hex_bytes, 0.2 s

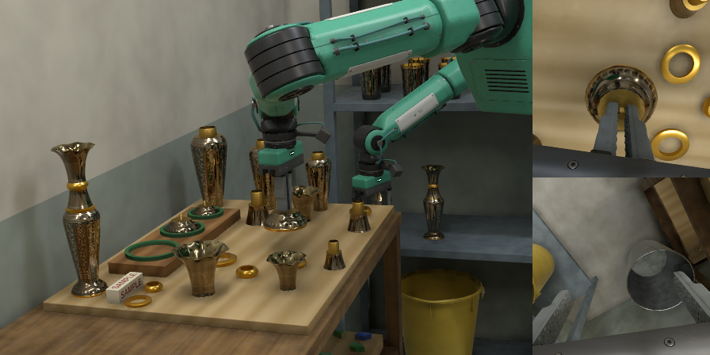R 240 648 2119, 0 100 0, -67 0 -74, 110. L 8 460 1636, 1 100 0, -46 1 -89, 9. Base. Camera 1394, -1 24 97, 100 6 0

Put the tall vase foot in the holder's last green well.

8008008008008008000006149607CD7E77FE77CFFF800800800
